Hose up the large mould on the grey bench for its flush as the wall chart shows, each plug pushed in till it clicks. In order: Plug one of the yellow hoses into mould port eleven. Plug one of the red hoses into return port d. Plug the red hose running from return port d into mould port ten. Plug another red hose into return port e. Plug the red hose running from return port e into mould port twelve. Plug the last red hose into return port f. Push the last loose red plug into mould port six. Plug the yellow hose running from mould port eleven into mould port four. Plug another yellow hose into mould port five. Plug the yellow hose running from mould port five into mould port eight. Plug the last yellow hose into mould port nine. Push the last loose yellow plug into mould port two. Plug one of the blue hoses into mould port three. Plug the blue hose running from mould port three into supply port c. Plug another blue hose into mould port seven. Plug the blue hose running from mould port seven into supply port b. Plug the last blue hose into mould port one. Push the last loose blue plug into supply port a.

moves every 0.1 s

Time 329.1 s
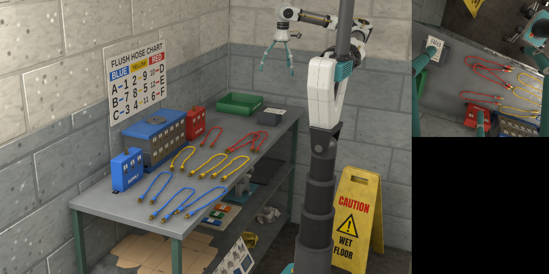C523 R592667868500600500445500416175t500404700i583548700m417548700e679615846

R500499498
R496500494t500506500i495497500m505497500
R490503488t500512500i490494500m510494500
R488503486t500512500i490494500m510494500
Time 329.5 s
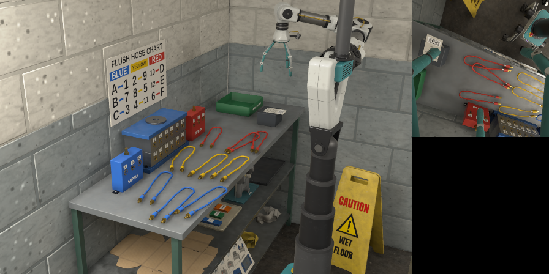C523 R591668867500600500445500416167t500410700i578545700m422545700e678614846

R491502489t500511500i491495500m509495500
Rt500511500i490495500m510495500
Rt500511500i490495500m510495500
Rt500511500i491495500m509495500
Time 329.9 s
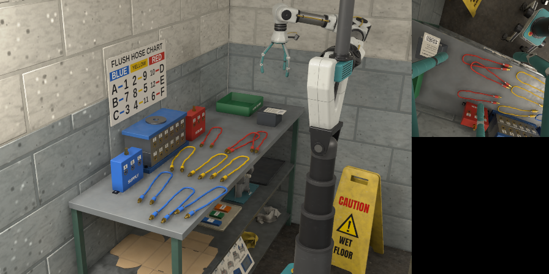C523 R589669864500600500445500416137t500426700i565538700m435538700e677613846

Rt500511500i491494500m509494500
Rt500511500i491494500m509494500
Rt500511500i490494500m510494500
Rt500511500i490494500m510494500
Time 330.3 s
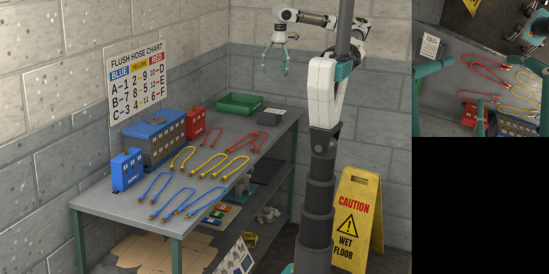C523 R589669864500600500445500416106t500441700i552530700m448530700e677613846

R500497497t500511500i490494500m510494500
Rt500511500i490494500m510494500
Rt500512500i490494500m510494500
Rt500512500i490494500m510494500
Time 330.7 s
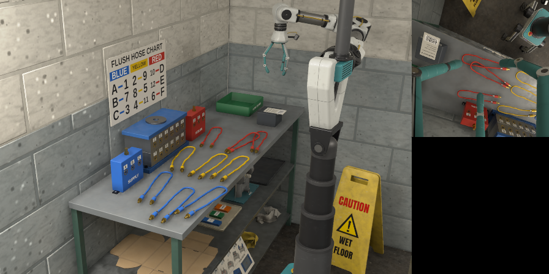C523 R588668864500600500445500416077t500456700i539522700m461522700e677613846

Rt500510500i490494500m510494500
Rt500510498i487493498m513493498
Rt500502500i499500500m501500500
Rt500505499i495497499m505497499 B501499500
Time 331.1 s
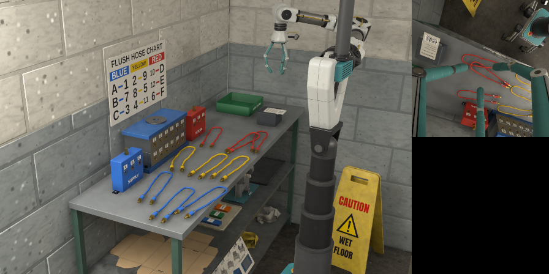C523 R588668864500600500445500416056t500465699i530517699m470517699e677613846

Rt500498501i502501501m498501501 B508495500
B518488500
B524483499
R501502504 B521484499
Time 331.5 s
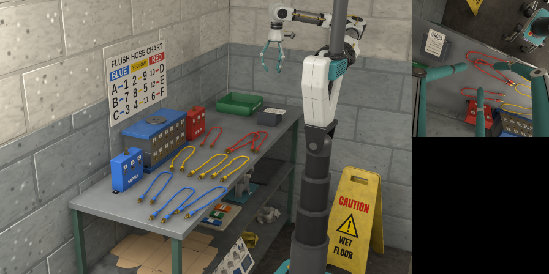C523 R584668873500600500445500416057t500465700i530517700m470517700e674613853

hold
hold
hold
hold
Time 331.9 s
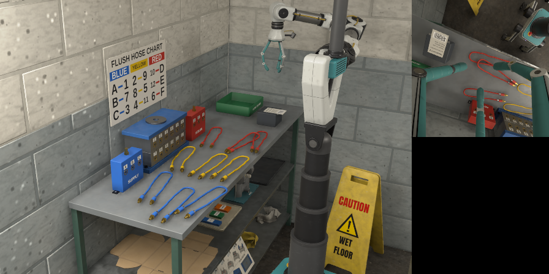C523 R586668874500600500445500416057t500465700i530517700m470517700e673613856

hold
R499500500
hold
hold
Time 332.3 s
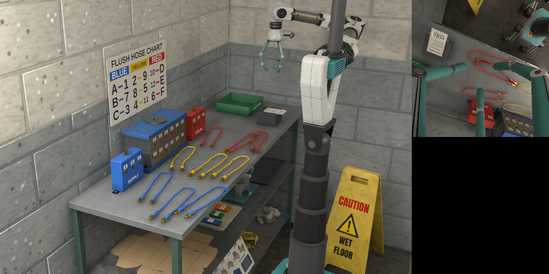C523 R585668874500600500445500416057t500465700i530517700m470517700e673613856

hold
hold
hold
hold
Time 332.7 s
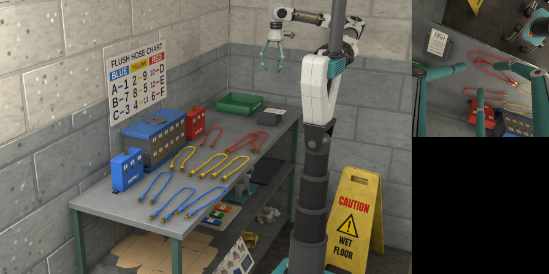C523 R585668874500600500445500416057t500465700i530517700m470517700e673613856

hold
R498498499501500500500
R493497501503501499500
R487497503505502498500
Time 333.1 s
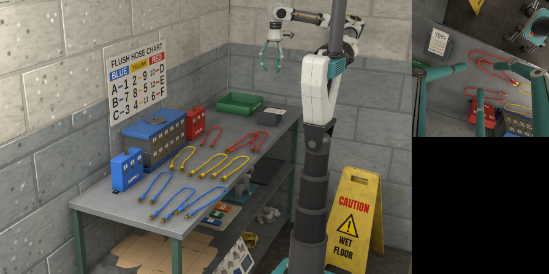C523 R584668875501600501445501417057t500465700i530517700m470517700e672613856

R479496504508503497500
R471496504510503497500e472486507
R462496503512503497500e464485508
R452499500514503498500e455486509
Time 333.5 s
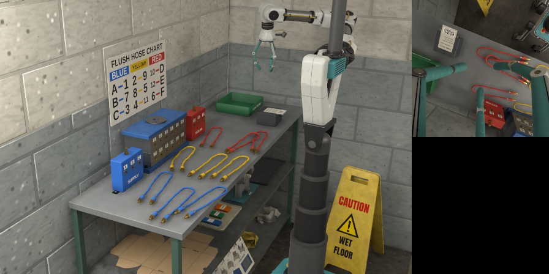C523 R576667877504599510442511419057t500465700i530517700m470517700e663607859

R441503495515502499500e446485508
R430508486515500501500e437489507
R421514476514498503500e430497506
R413520464512497505500e423503503
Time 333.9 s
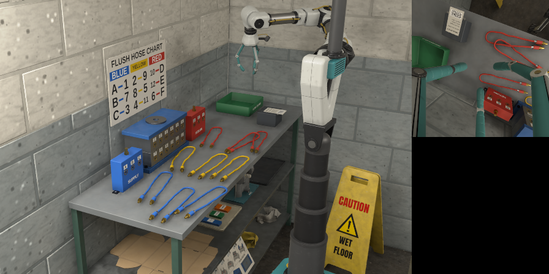C523 R552670875505596528442526423057t500465700i530517700m470517700e643602861

R408528451510496507500e418513500
R406536436507494509500e415522495
R407543421503493510500e417532491
R411547408499492512500e418540485
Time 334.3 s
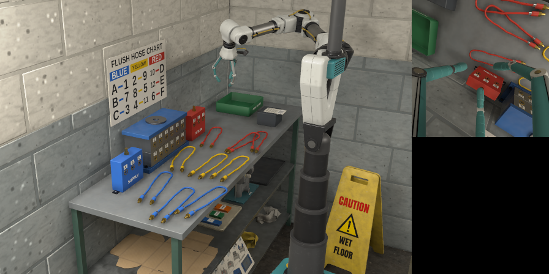C523 R521682856496594535444527421057t500465700i530517700m470517700e614606860

R418549397496493513500e424547481
R427548389493493513500e428553475
R438545384490494513500e436554472
R448540383487495512500e445556469
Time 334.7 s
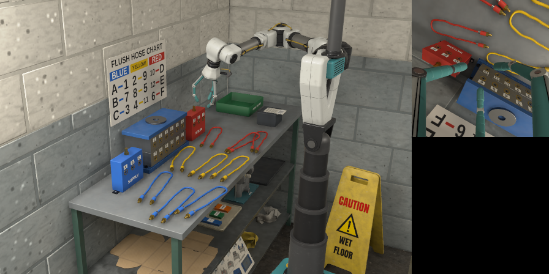C523 R496697822481594527447514416057t500465700i530517700m470517700e589621853

R459534387486496511500e455554469
R468527396485497510500e462548469
R477522407486498509500e471542472
R484516421487498507500e478537475
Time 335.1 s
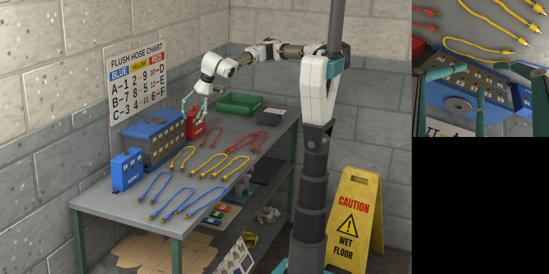C523 R484706788471595512449496414057t500465700i530517700m470517700e574637842

R489510438490499505500e484529480
R493506456492499504500e490521486
R496503473e495513492
Re499507497
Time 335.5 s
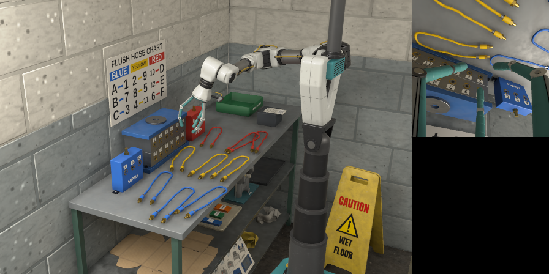C523 R481709774467594504450487414057t500465700i530517700m470517700e569644836

hold
hold
hold
hold
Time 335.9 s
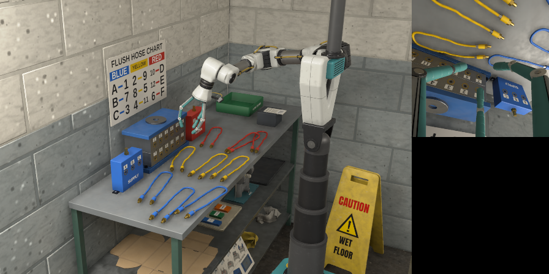C523 R481709773466594504451486414057t500465700i530517700m470517700e569645836

hold
hold
R501499499
hold
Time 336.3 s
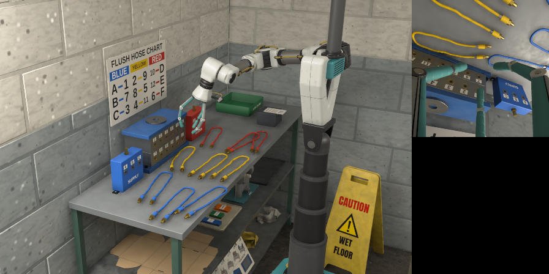C523 R481709773466594504451486414057t500465700i530517700m470517700e569645836

hold
R497505500500494499500
R492513501500487498500
R485523503499478498500
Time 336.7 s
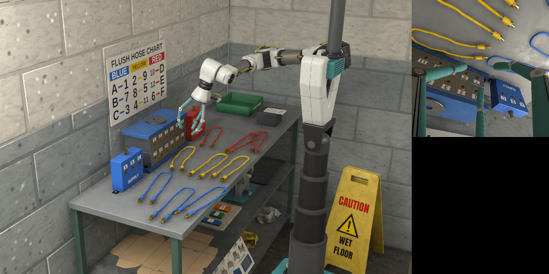C523 R480711774467595501458486410057t500465700i530517700m470517700e569645836

R479531505499470498500
R475537507498464499500
R473541507498460501500
R472543507497458503500
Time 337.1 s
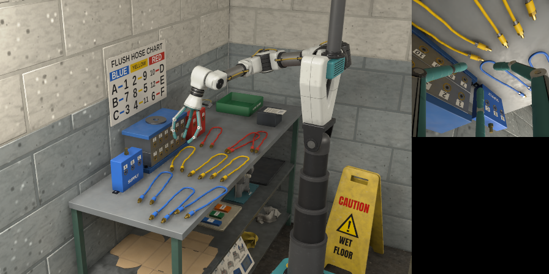C523 R472724775472595487495485401057t500465700i530517700m470517700e569649835

R472543507496458505500
R472542507496459506500
R474541506496462508500
R479536505497469508500
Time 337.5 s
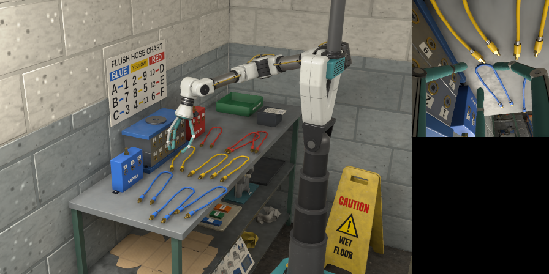C523 R463737777476592470539481410057t500465700i530517700m470517700e567654831

R485530503498477506500
R492519501499486504500
hold
R499503499
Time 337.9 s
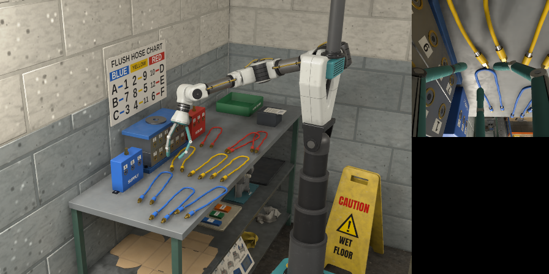C523 R461744777477591465553482417057t500465700i530517700m470517700e565658826

hold
hold
hold
R501504498500499502500t500503500i497499500m503499500
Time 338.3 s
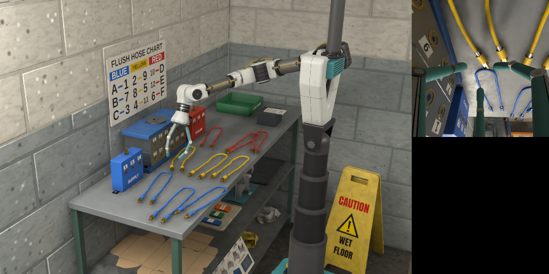C523 R460744777477591465554482418057t500465700i530517700m470517700e565659826

R501510498499497504500t500509500i492496500m508496500
R500519498499496505500t500512500i489494500m511494500
R499524498499496506500t500512500i490494500m510494500e504514497
R498526498499497505500t500509498i488493497m512493497
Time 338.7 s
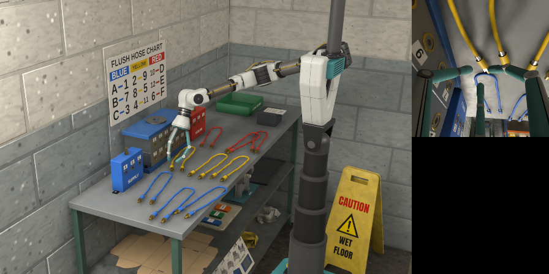C523 R460749777474589463557484420034t500477700i520512700m480512700e566662826

R498526498t500501500i499499500m501499500
R499522498500498502500t500506499i493496498m507496498
R499516498500499501500t500499501i503501501m497501501
R500509498500499500500
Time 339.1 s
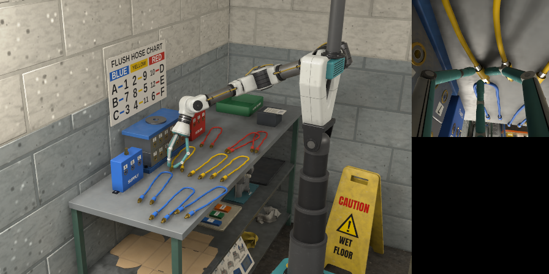C523 R459757777472588462560485421022t500482699i514508698m486508698e566666823

R502504498500499499500
R505500498501498496500i502501501
R508500498502496492500
R512500498503493487500
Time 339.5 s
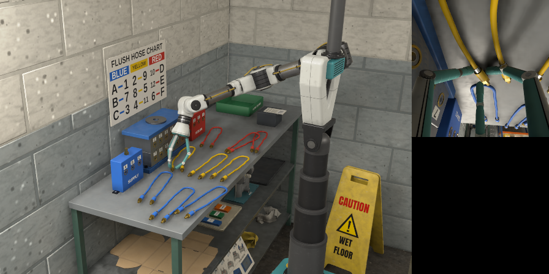C523 R461758776478590462561482423026t500480699i515509699m482509699e565666821

R515500497504491484500i503502501m501501501
R516500496503491484500
R514500497503492486500i502501501
R509499503i500500501
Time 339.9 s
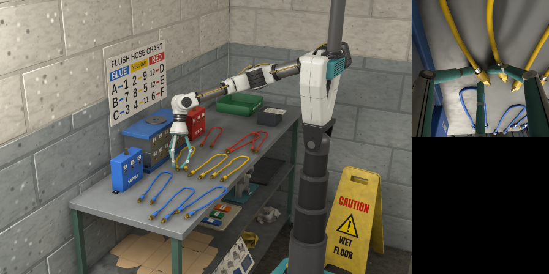C523 R466757776496593463565475428028t500481699i518511700m482510700e558662813

R503499509501497495500t500499501i499500500
R500500510
hold
Rt500497501
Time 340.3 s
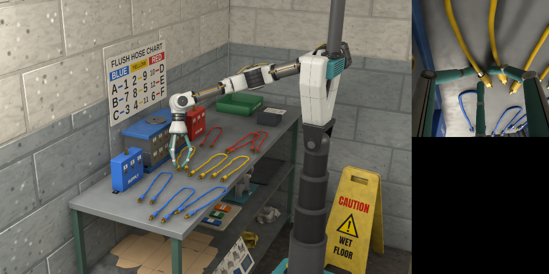C523 R467757779499593464565473429025t500483699i517510700m483510700e555662810

hold
Rt500495502
hold
Rt500500501i497498500m503498500
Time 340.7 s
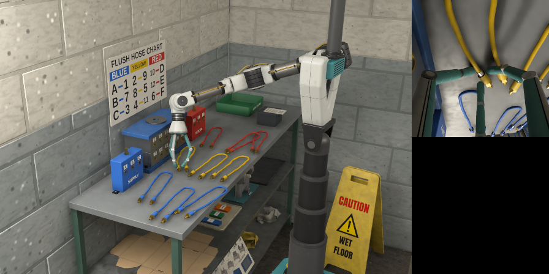C523 R467757779499593464565473429025t500482699i517510700m483510700e555662810

R500502500t500504500i495497499m505497499
R500504501t500505500i495497500m505496500
R500505500500500499500t500505500i496497500m505497500
R501506499t500504500i501500500m501500500
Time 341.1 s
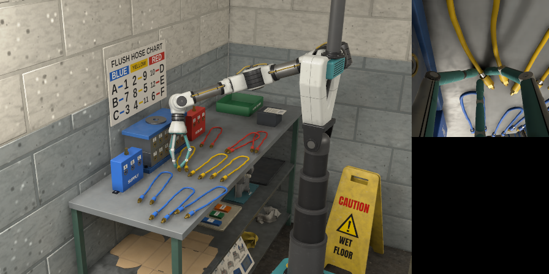C523 R466758779499593464565473429015t500489699i513508700m486507700e555662809

Rt500504500m500501499
R502505498t500503501
R502505498t500503501
Rt500502501
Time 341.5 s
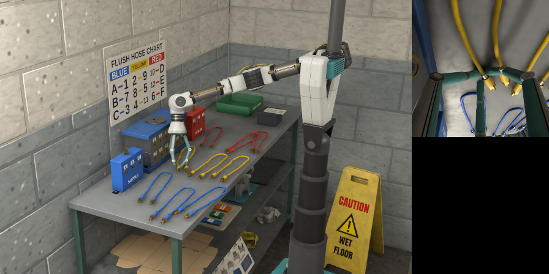C523 R466758780500593464565473429012t500495699i514510699m486508699e554662807

R502504497t500503501
Rt500503501
Rt500500501
Rt500512494i483488493m518490493
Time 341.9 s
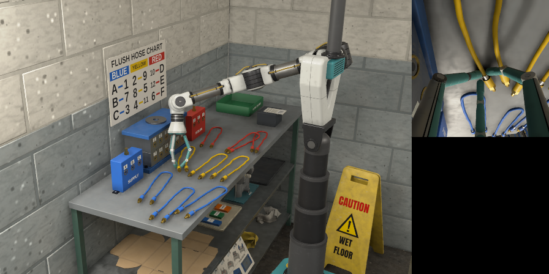C523 R466758780500593464565473429011t500497699i514510699m487508699e554662807

Rt500525487i466478483m535480483
Rt500536479i453471471m545474472
Ri455471473m540477475
Rt500534481m539478475
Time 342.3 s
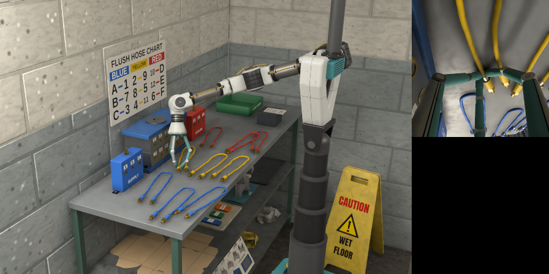C523 R466759779500593464565472429000t500500697i511510697m496500695e554662806

Rm536481477
hold
hold
R501490498501504499500
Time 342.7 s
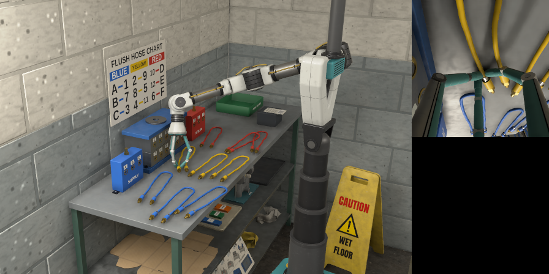C523 R466759779500593464565472429002t500500697i511510697m495498696e554662806

R502478498503509498500e505488520
R504468502505518496500t500531483i459473477m536485479e510481532
R507466507507526495500t500524488i468478484m527490486
R510472512509533494500t500516493i477483491m518496493
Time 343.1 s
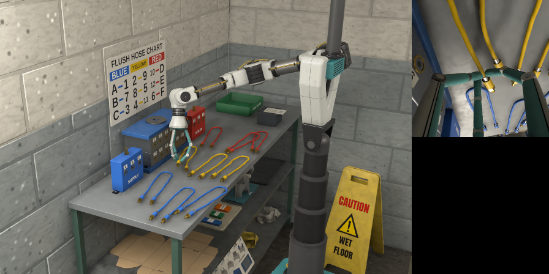C523 R467752781498595468552474419002t500499697i512510698m494497696e557657815

R511479516509537495500t500514494i479485492m516497494
R512486518509539495500
R513490520509540496500
R513493520508540497500e513491521
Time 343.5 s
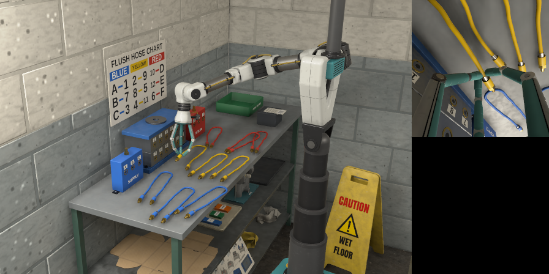C523 R470746788492598482507483402003t500499698i512509698m493499696e562653825

R513494521508540499500e513492520
R513495521507540500500e514493519
R514496520507540501500
R514497520506540502500
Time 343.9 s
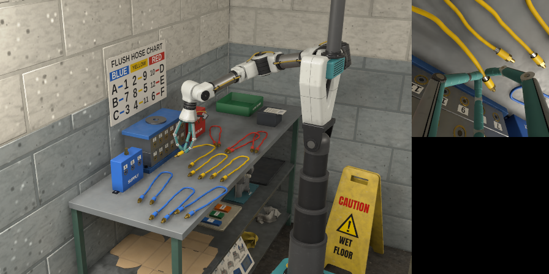C523 R474745796487599495464490407003t500499698i512509698m493499696e567651832

R513496521506540504500
R513497521506540506500
R513497521505541507500
R513497520504541508500
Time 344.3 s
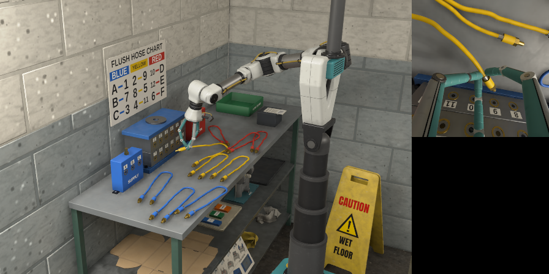C523 R478744804481598508428492431003t500499698i513509698m493499696e572652836

R513497520504540509500e515509510
R513497520503539511500e515510510
R513500520503538512500e515512508
R511504518502535512500
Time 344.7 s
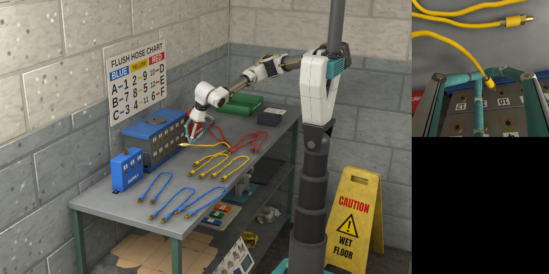C523 R482744812476595521407484467003t500499698i513509698m493499696e577656840

R507508515502529510500
R499510511501520507500
R492510509
R492506505
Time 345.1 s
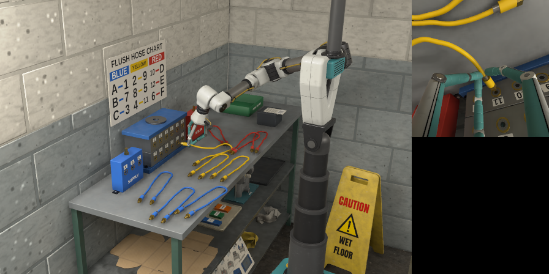C523 R481747817474593527403477487003t500499698i513509698m493499696e579660839

R495503502
Rt500518491i473484488m522492490
Rt500522489i469481485m526490487
Rt500526487i464478482m530487484
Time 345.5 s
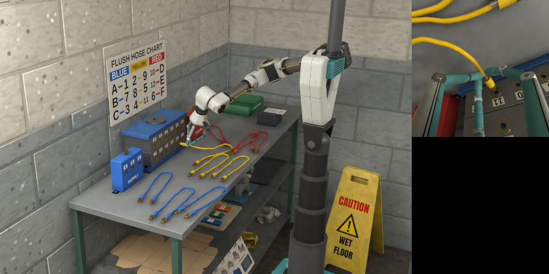C523 R480748817474593527403477488003t500499698i513509698m493499696e578661838

Rt500529485i460476479m534485481
Rt500532482i456473474m538483477
Rt500533481i454472473m540483476
R500498499500501501500t500533481
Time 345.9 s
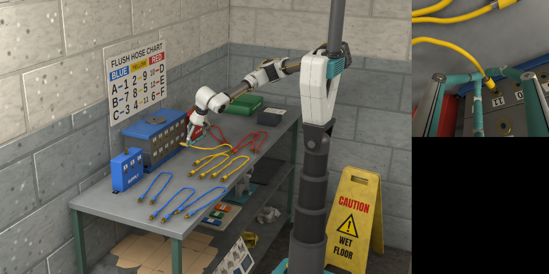C523 R480748817474593527403477488002t500500697i512509698m494497696e578661838

R499496499
R497496500
R496497501
R495499502
